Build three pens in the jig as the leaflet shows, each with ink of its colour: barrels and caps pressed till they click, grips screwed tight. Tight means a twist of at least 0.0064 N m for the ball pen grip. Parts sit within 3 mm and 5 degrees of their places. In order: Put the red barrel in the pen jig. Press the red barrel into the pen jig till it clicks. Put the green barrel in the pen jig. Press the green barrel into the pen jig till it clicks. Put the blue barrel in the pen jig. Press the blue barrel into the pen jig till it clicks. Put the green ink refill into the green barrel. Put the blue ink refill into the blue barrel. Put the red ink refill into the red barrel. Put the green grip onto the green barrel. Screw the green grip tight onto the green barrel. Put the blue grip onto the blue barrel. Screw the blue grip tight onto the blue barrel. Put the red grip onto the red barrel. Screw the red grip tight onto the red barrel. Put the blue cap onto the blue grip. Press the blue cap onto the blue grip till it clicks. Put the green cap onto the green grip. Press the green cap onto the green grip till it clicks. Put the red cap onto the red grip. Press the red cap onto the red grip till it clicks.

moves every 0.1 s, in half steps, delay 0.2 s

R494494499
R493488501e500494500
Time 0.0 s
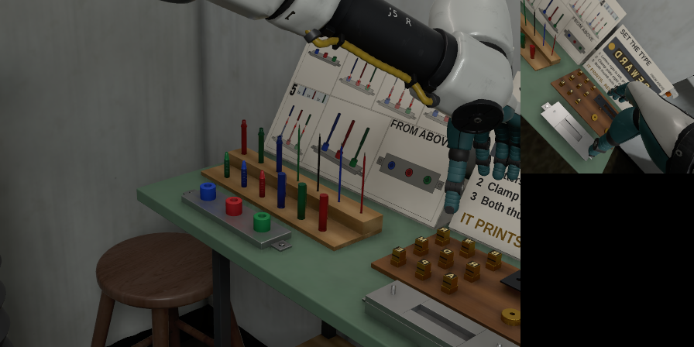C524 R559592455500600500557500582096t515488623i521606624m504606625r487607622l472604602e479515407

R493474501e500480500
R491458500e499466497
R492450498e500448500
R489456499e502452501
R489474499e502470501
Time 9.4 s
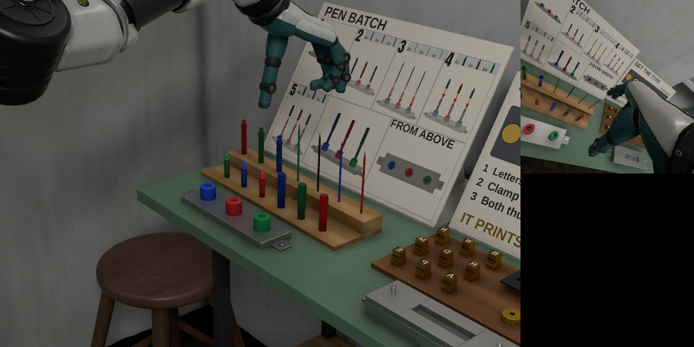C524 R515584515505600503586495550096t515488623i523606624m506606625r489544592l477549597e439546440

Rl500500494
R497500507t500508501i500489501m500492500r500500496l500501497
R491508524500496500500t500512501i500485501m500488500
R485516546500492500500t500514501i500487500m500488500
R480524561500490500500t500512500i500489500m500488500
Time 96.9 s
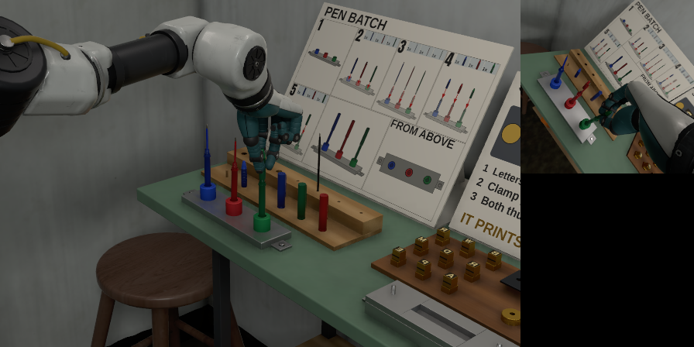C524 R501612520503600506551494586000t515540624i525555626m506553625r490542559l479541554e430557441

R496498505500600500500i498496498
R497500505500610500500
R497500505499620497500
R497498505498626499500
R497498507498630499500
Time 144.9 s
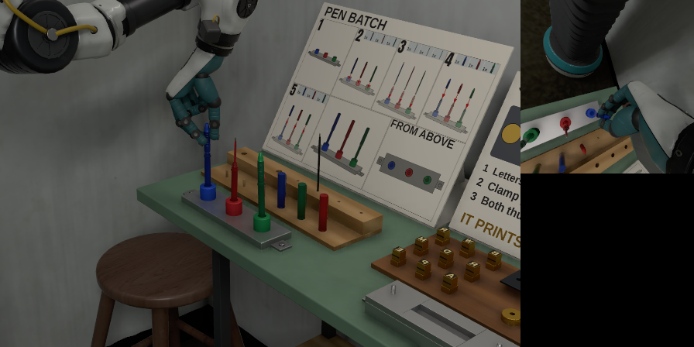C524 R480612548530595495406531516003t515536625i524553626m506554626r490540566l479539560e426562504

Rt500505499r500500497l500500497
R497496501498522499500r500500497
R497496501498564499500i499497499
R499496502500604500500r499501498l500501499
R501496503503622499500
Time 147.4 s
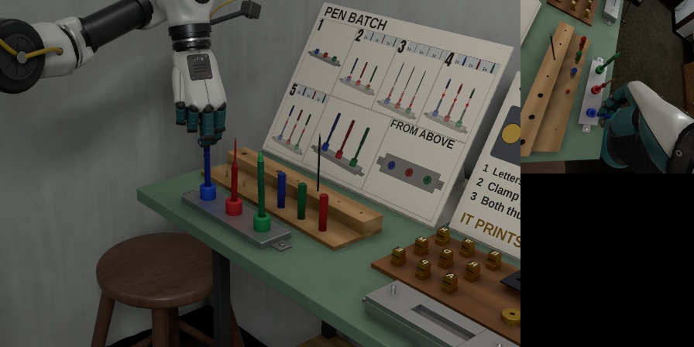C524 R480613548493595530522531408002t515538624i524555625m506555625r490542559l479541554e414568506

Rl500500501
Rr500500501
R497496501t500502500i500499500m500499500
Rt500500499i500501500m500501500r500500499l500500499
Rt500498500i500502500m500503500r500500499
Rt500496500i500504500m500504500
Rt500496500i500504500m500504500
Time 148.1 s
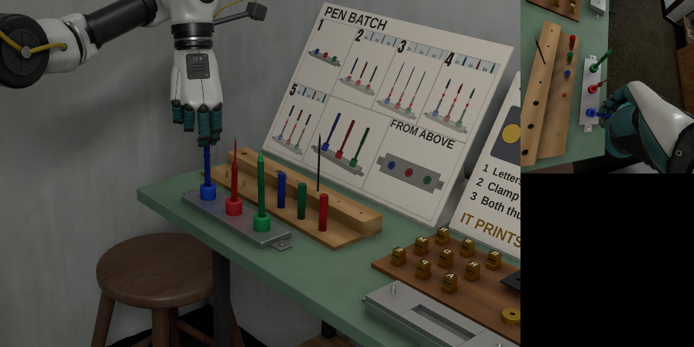C524 R480613548494595530516531406004t515537624i524556626m506556626r490541559l478541554e415567508

Rt500498500
Rt500499500m500502500r500500502l500500502
Rr500499505l500500503
R498496499501470498500
R500496500501426498500r500499504
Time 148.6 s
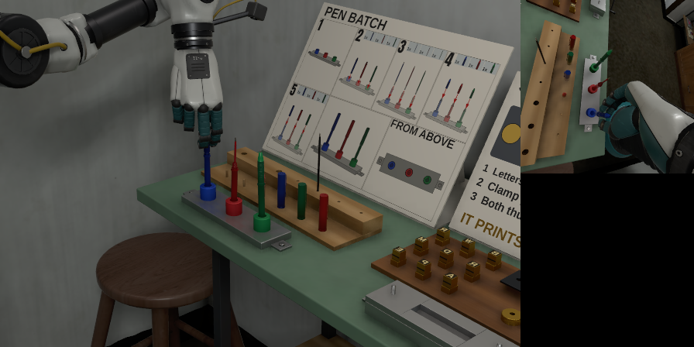C524 R480613548494595530516531406012t515533624i524560626m506560626r490541560l478541554e415567508

R502498501500390500500r500500502l500500502
R501496503498374499500r500500502
R501496503498370499500
R500496504501368498500
R500498504500370500500l501499502
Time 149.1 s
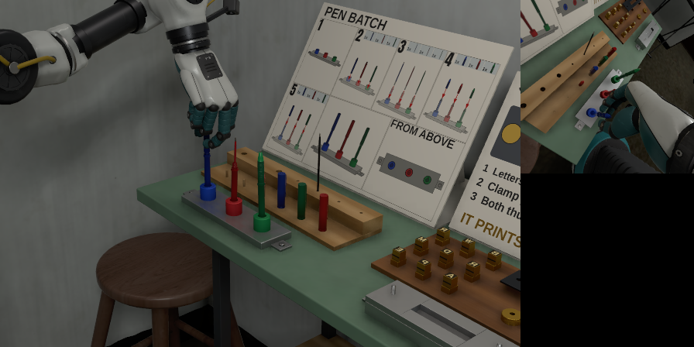C524 R480612548476595519574531441013t515533624i524560626m506561626r490540565l478540558e412571503

R496496505500370500500
R496496505500370500500l501499501
R494496504502368501500
R494496504502370501500
R494496504502370501500
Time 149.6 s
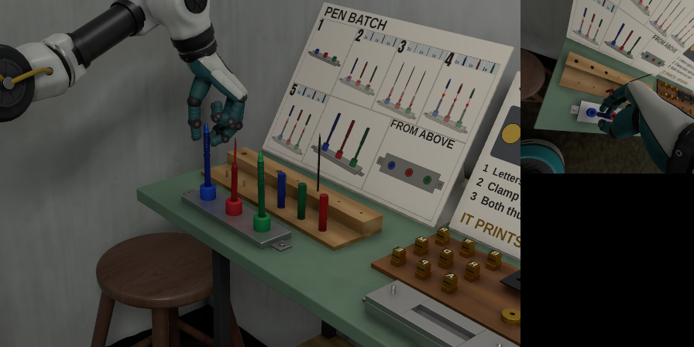C524 R480613548472595487587531539013t515533624i524560626m506561626r490540566l479539559e413574493

R494496504500370500500
R493496501500368500500
R492496498502368501500
R492496498502370501500
R492496498500372500500
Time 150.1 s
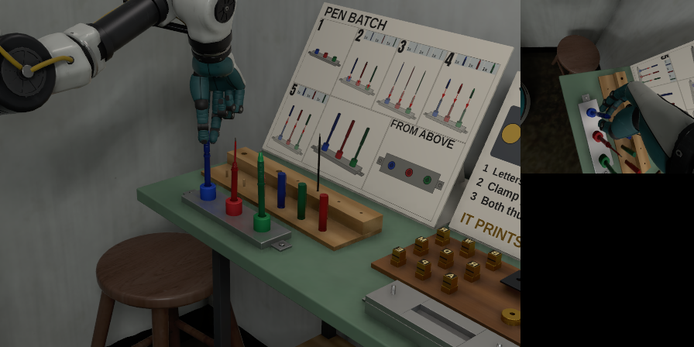C524 R480613548499595468505532595013t515533624i524560626m506561626r490540566l479539559e421570490

R492496498500372500500
R493496497499374502500
R495496496499376502500
R495496496500394500500
R497496496500434500500
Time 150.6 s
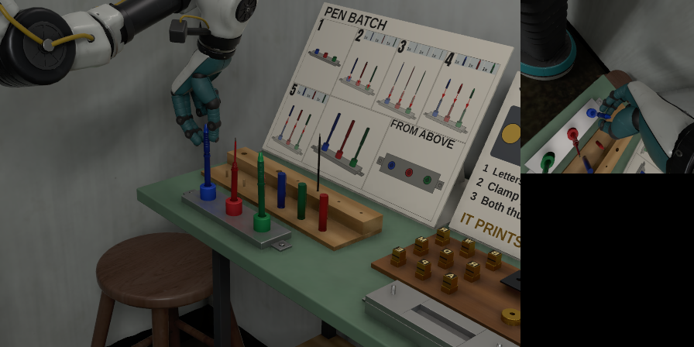C524 R480613548526595483419531550013t515533624i524560626m506561626r490540566l479539559e426564498

hold
hold
hold
Rt500503500i499496500m500496500
Rt500505500i499494500m500494500
Ri500494500
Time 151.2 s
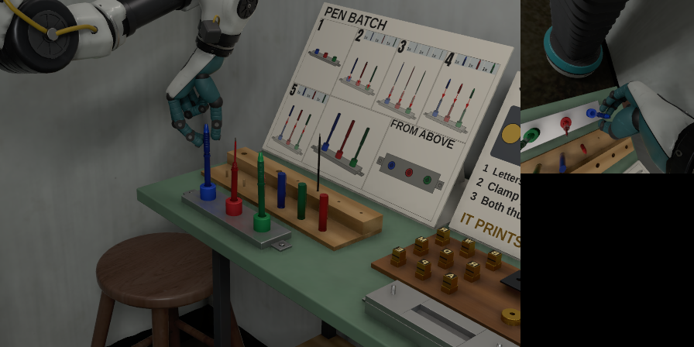C524 R480613548530595495406531516013t515533624i524560626m506561626r490540566l479539559e426561504

Rt500505500i500494500m500494500
Rt500502499i500498499m500498499
Rt500506498i499497498m500497498r500500498l500500499
Rr500500497l500500497
Rt501508498i499496499m499496498
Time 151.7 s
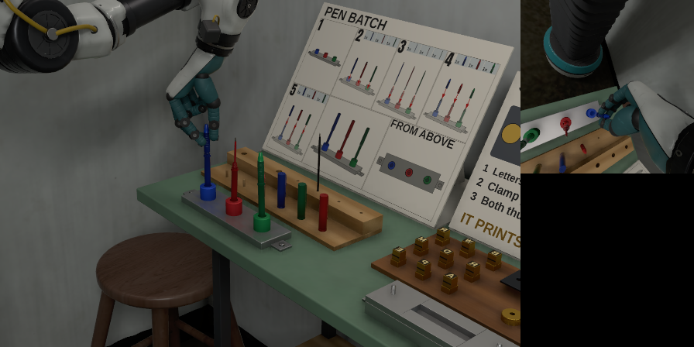C524 R480613548530595495406531516004t515536625i524554626m507555626r490540566l479539559e426561504

R498494499500502500500t501505499i499497500r500500497
R497496501500538500500m500497499l500501498
R498496504500582500500i499496499r500501498
R498498504501614498500m500499500
R501496503501622498500t500506498
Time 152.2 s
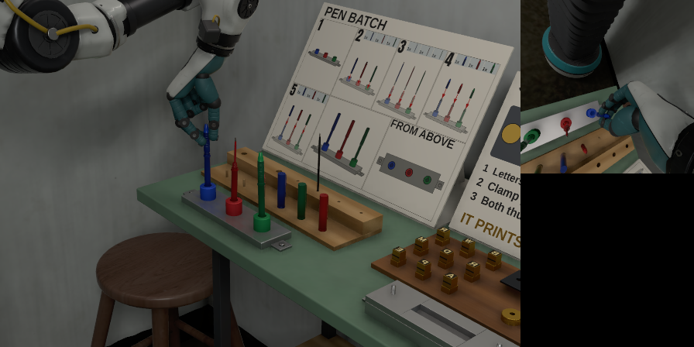C524 R480613548530595492408531522002t515537624i524555626m506554625r490540562l479540556e426562503

R501496503500626500500r500501499
R501496503502628501500i499496498m500497499l501500499
R502498501501630498500r500501498
R503496499501630498500
R503496499501630498500l500500499
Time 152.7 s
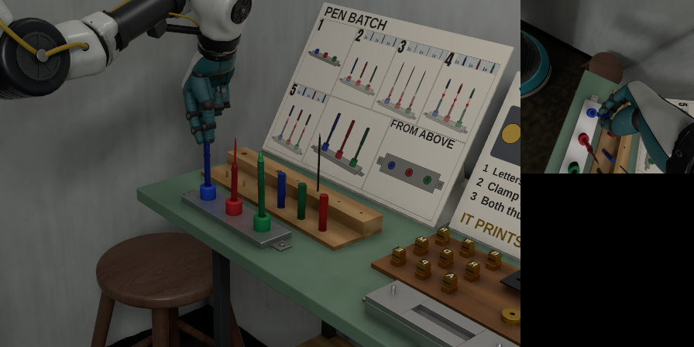C524 R480613548509595470469531590001t515538624i524554626m506554625r490542560l478540555e425567493

R501496498501632498500
R501496498500630500500
R499496497500630500500
R500496496498630499500
R498496495498630499500
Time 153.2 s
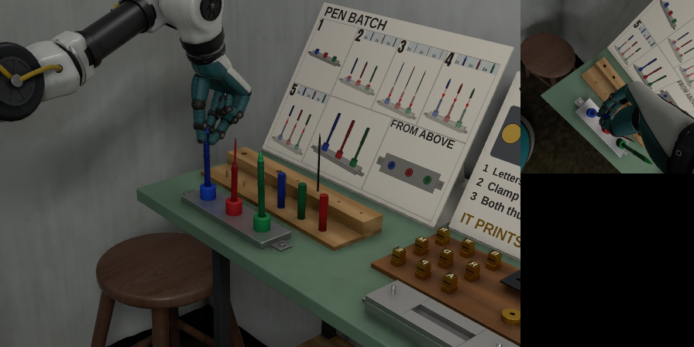C524 R480613548478595478566531569001t515538624i524554625m506553625r490542559l479540553e417573489

R498496495498630499500
R495496496500630500500
R495496496500630500500
R495496497499630502500
R493496497497630501500
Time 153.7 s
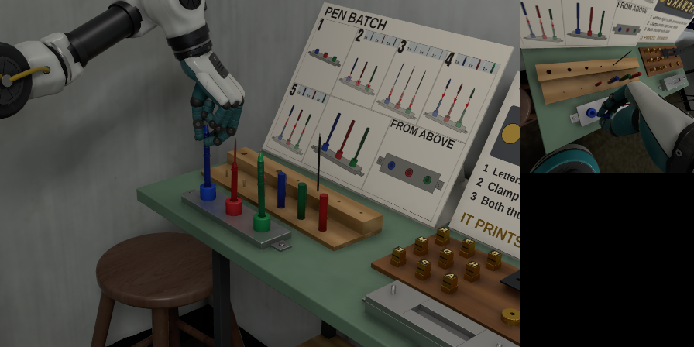C524 R480613548470595509591531473001t515538624i524554625m506553625r490542559l479540553e411573497

R493496497497628501500
R492496498497602501500
R494496499500556500500
R496496500500518500500
hold
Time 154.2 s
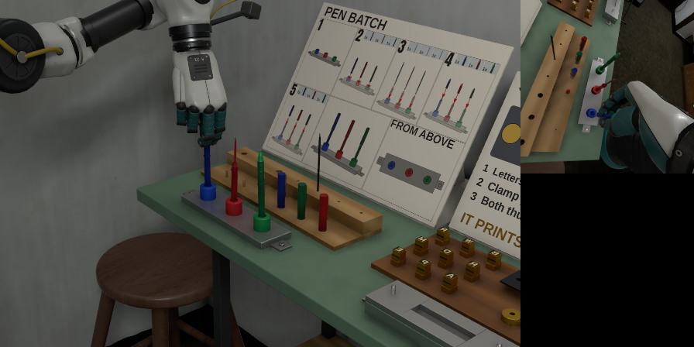C524 R480613548493595530524531408001t515538624i524554625m506553625r490542559l479540553e414568507

hold
hold
Rt501503499i499499499m500500499r500499501l500500501
Rt500499500i500503500m500504500r499500502l501498503
Rt500496500i500506500m500507500r500497504l500499506
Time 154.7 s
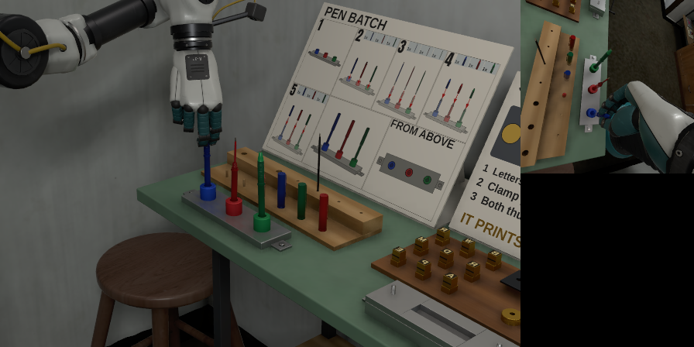C524 R480613548495595530516531406001t515538624i524554625m506553625r490542559l479540553e415567508

Rt500495500i500506500m500507500r500497504
Ri500505500r500498503
Rt500498500i500502500m500502500r500500502
hold
R498496499500492500500i500499500r500501501
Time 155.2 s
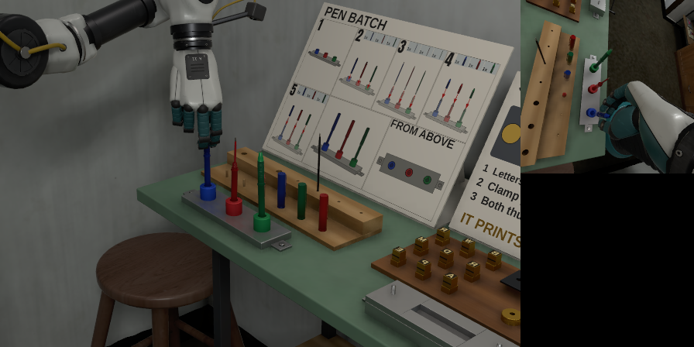C524 R480613548495595530516531406014t515532624i524562625m506561625r490539564l478539559e415567508

R500496500500454500500r500501501
R502496501500410500500r500501501
R502496501500382500500
R502496501500372500500
R501496503500370500500
R498498504501370498500
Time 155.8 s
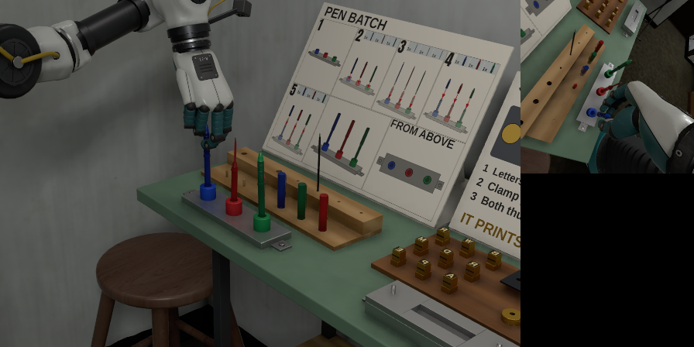C524 R480613548480595524559531425014t515532624i524561625m506561625r490540566l478539559e413570504

R497498505501370498500
R496498505500372500500
R497496505500370500500
R494496504500368500500
R494496504502368501500
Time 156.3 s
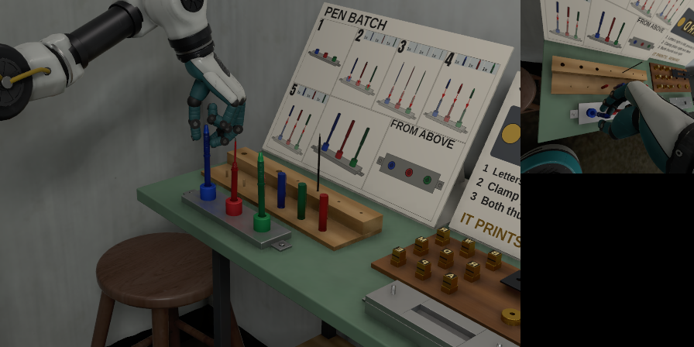C524 R480613548469595494594531516014t515532624i524561625m506561625r490540566l478539559e413574494

R492496503502368501500
R493496501502368501500
R493496501500368500500
R493496501500368500500
R492496498502372501500
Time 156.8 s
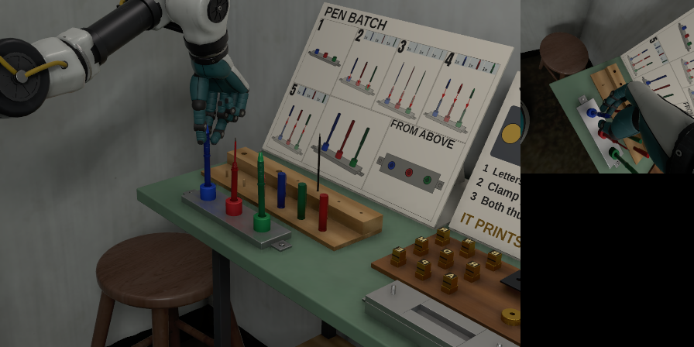C524 R480613548491595470528531591014t515532624i524561625m506561625r490540566l478539559e420571489

R493496497501372503500
R494496495499374502500
R495494497500374500500
R495496497500378500500
R495494497500408500500
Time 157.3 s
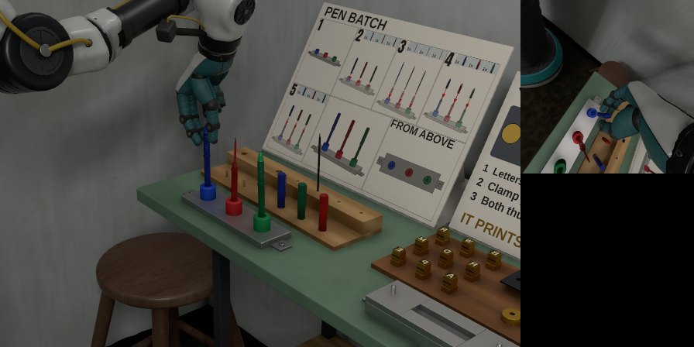C524 R480613548522595478433531567014t515532624i524561625m506561625r490540566l478539559e426565497

R496496498500454500500
R498496499500488500500
hold
hold
Rt500505500i500495500m500496500
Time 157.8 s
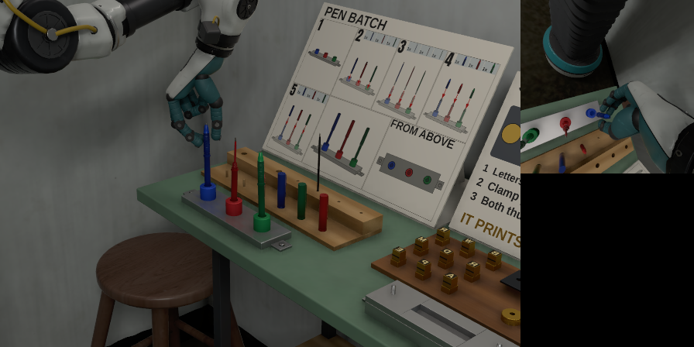C524 R480613548530595495406531516014t515532624i524561625m506561625r490540566l478539559e426561504

hold
R496496498t500505500i500495500m500495500
Rt500504500i500494500m500495500
Rt500499500i500494500m500495500
Rt500501500i500497500m500499500
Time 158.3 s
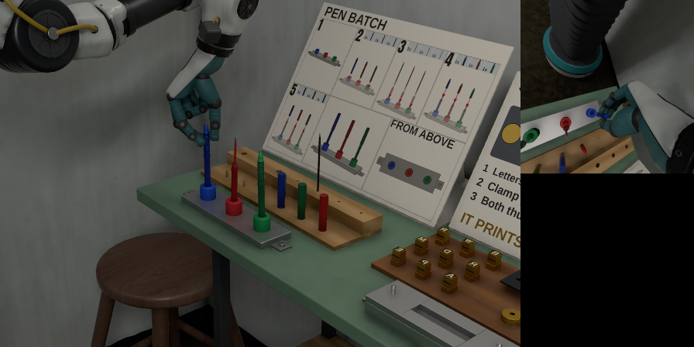C524 R480613548530595495406531516006t515536624i524556626m506557625r490540566l478539559e426561504

Rt501506498i499498499m500499499r500500499l501500499
Ri499500499r500500497l501500497
Rt501508498i499498499m500498499
Rr500500497
R497496501500512500500t500506499m500497499r500501498l500500498
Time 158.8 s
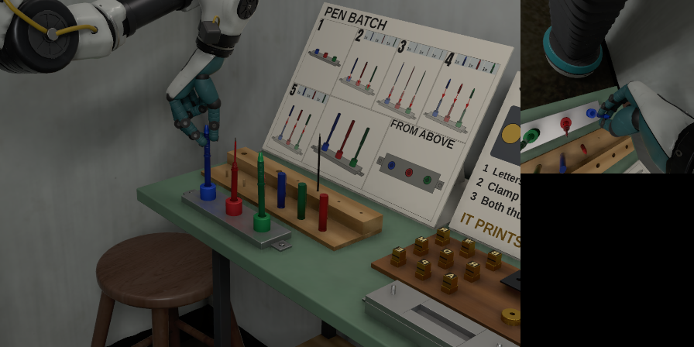C524 R480613548530595495406531516003t515537624i524554626m506555625r490540565l479540558e426561504

R497496501500554500500
R499498502500596500500
R501498503500620500500
R501498503500624500500i499496499r499500499l500501499
R501496503501626498500t501507498
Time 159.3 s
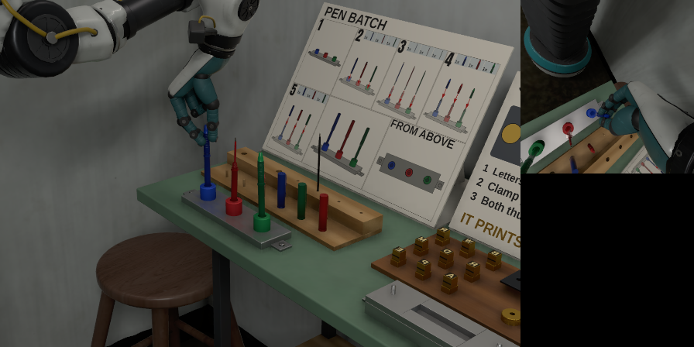C524 R480613548527595485416531544002t515538625i524554626m506555625r490541561l479540555e426563500

R501498503501628498500m500497499r500501498
R502498501501630498500l500500499
R503498499500630500500
R501498498500630500500
R501498498500630500500
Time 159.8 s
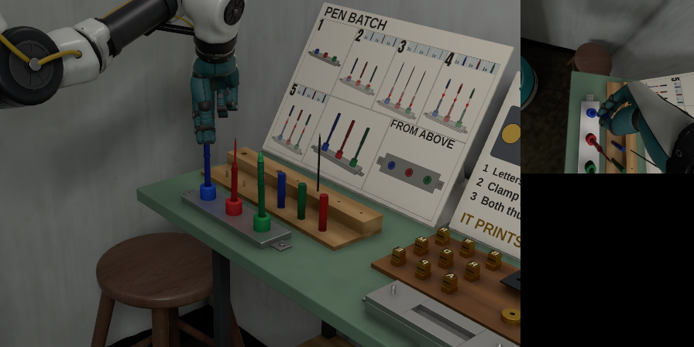C524 R480613548501595469498531595001t515538625i524553626m506555626r490542560l478541554e423569490

R499498497498630499500
R500498496498630499500
R498498495498630499500
R498498495498630499500
R495496496498632499500
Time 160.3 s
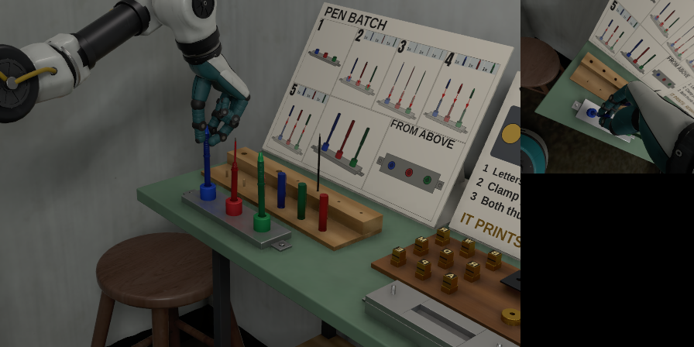C524 R480613548472595485583531546001t515538625i524553626m506555626r490542559l478540554e415574491

R495496496500630500500
R495498496500632500500
R495498497499630502500
R492496498497628501500
R492496498497620501500
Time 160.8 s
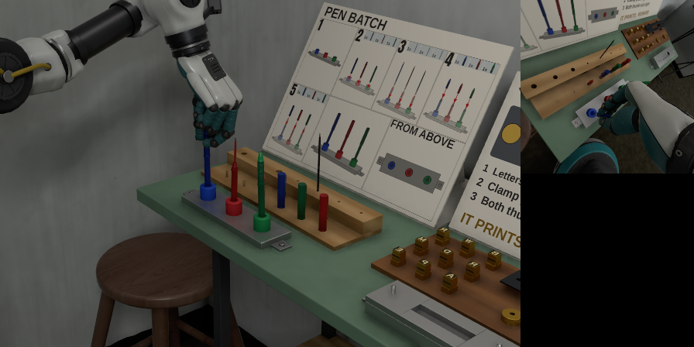C524 R480613548475595518579531447001t515538625i524553626m506555626r490542559l478540554e411572500

R494496499499582502500
R496496500500540500500
R496496498
Rt500506498
Rt500505498
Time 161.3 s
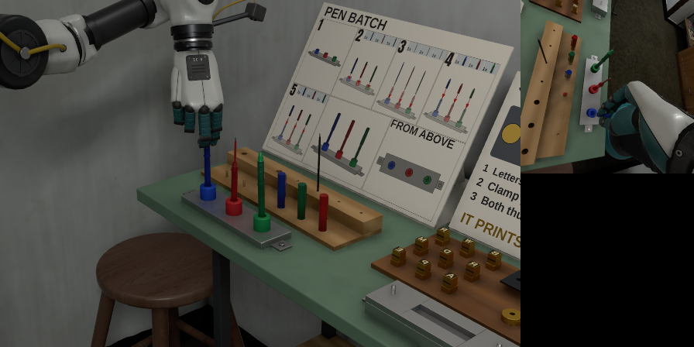C524 R480613548495595530517531406001t515538625i524553626m506555626r490542559l478540554e415567507

Rt500504499i499498499m500498499r500500501l501500501
Rt500501499i500503500m500501499r500500502
Rt500497500i500506500m500504500l500500503
Rt500495500i501509501m500505500r500497504l500500503
Rt500495500i500507500m500505500r500498504l500500503
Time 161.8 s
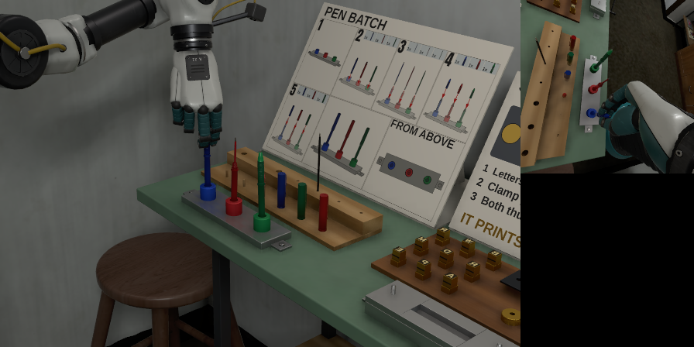C524 R480613548495595530517531406003t515537625i524555626m506556625r490542561l479540555e415567508

Rt500497500i499502499m500503500
Rm500501500r500500502l500500501
Rl500499501
R498496499500480500500r500501501
R500496500500436500500
R502498501500396500500l500500501
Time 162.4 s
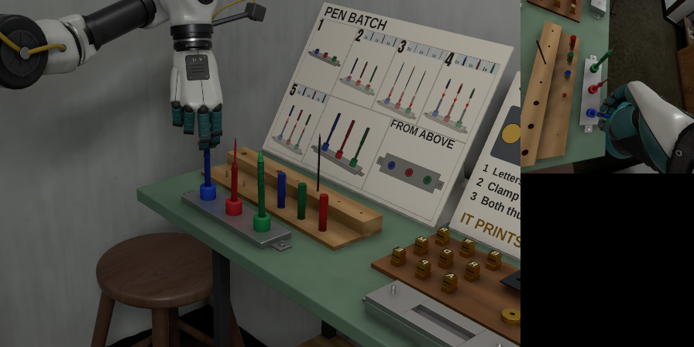C524 R480613548495595530517531406013t515533624i523561625m506561625r490540565l478540558e415567508

R501498503500374500500
R501496503500370500500
R500496504500370500500
R500496504501370498500
R497496505501368498500
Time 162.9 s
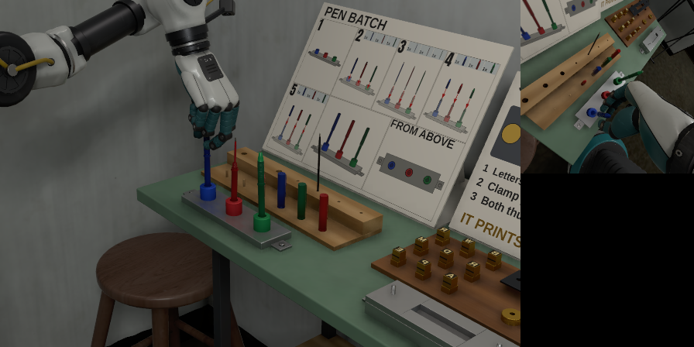C524 R480613548474595518578531446013t515533625i523561625m506561625r490541566l478539560e412572501

R496496503500370500500
R496496505500368500500
R494496504500370500500
R494496504502368501500
R492496503502370501500
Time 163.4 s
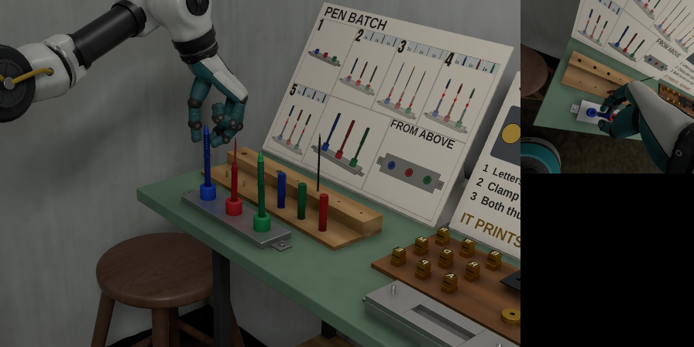C524 R480613548472595485584532544013t515533625i523561625m506561625r490541566l478540560e414574491

R493496501502370501500
R491496500500370500500
R493496501500368500500
R494496499500370500500
R493496497499372502500
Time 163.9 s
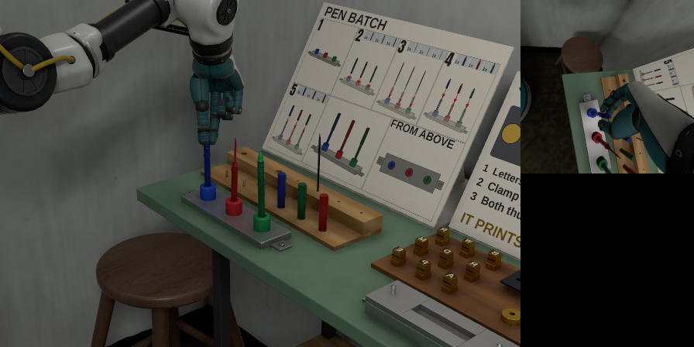C524 R480613548501595469499531595013t515533625i523561625m506561625r490541566l478540560e422569490

R494496495499376502500
R494496495500374500500
R495496496502386501500
R496496498500426500500
hold
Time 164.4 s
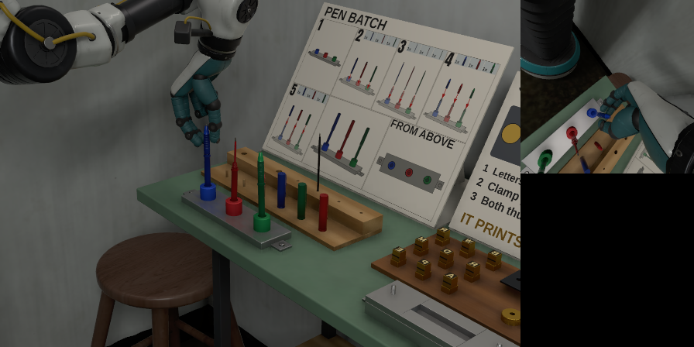C524 R480613548528595485416531545013t515533625i523561625m506561625r490541566l478540560e426563500

hold
hold
Rt500502500i500499500m500499500
R496496498500500500500t500505500i500495500m500495500
Rt500505500
Rt500505500i500495500m500495500
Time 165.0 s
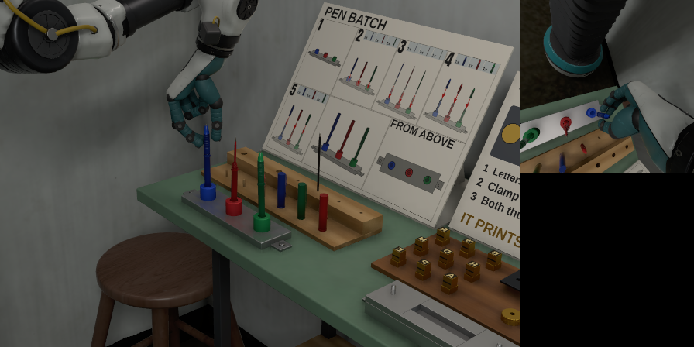C524 R480613548531595495406531516012t515533625i523560625m506561625r490541566l478540560e426561504

Rt500501500i500495500m500495500
Ri500499500m500495500
Rt500504499i500498499m500499499
Rt501509497i499498498m500499498r500500498l501500498
Rt501508498i500498499m500500499r500500497
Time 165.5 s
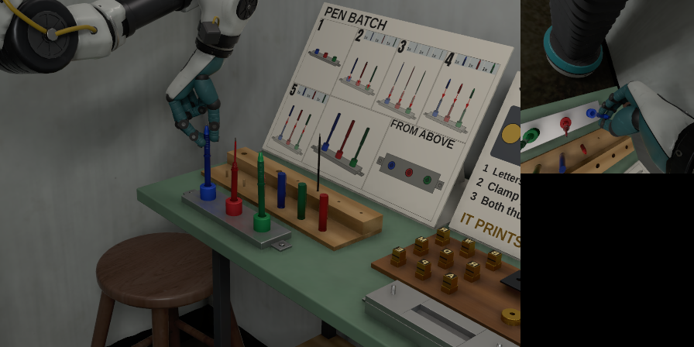C524 R480613548531595495406531516004t515535625i524555626m506554626r490541566l478540560e426562504

Rm500498499l501500497
Rt500505499i500497500r500500497
R497496501500530500500l500500498
R499496502500574500500
R501496503500610500500
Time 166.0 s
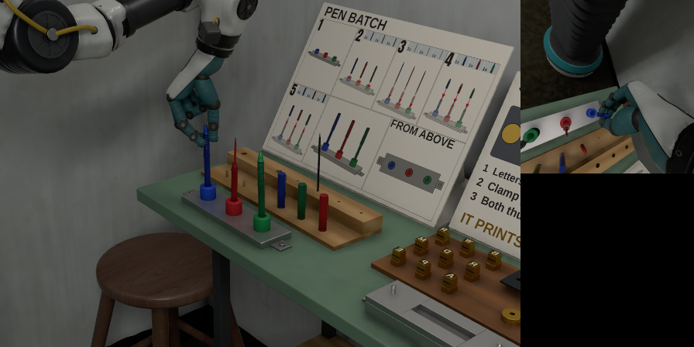C524 R480613548531595495406531517002t515538625i524555626m507555625r491540562l479540557e426562504

R501498503500620500500
R501498503500624500500t500507498i499497499r499501499l500501499
R501498503501628498500r499501498l500501498
R502496501501630498500
R502496501501632498500
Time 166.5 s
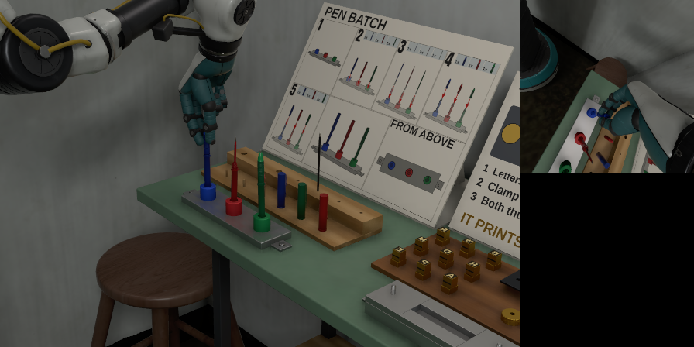C524 R480613548514595472456531584002t515538625i524555626m507555625r490541561l479540555e426565495

R503498499501632498500
R501498498501630498500
R501496498500630500500
R499496497500630500500
R500498496500630500500
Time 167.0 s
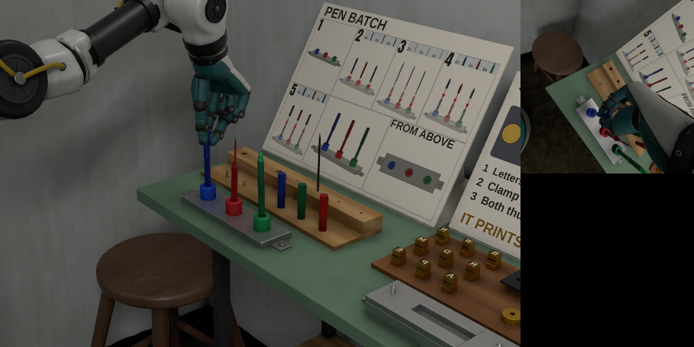C524 R480613548482595475555531578002t515539625i524555626m507555625r490541560l478541554e419572489

R498498495498630499500
R498498495498630499500
R495496496498632499500
R495496496500632500500
R493498497499632502500
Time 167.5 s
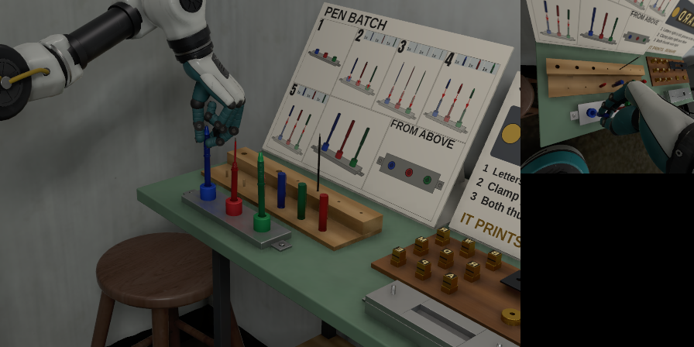C524 R480613548470595505594531488001t513539624i524554626m507555625r490541560l478541554e412574495

R493498497499628502500
R493496497499628502500
R494496499499608502500
R496496500497564501500t503504499r500501499
hold
